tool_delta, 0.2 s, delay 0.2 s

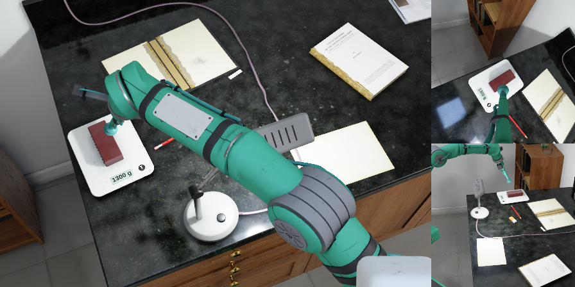R -267 996 632, -34 89 30, -4 -33 94, 40. Camera 1157, -2 86 51, 100 2 0

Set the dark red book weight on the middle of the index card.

done
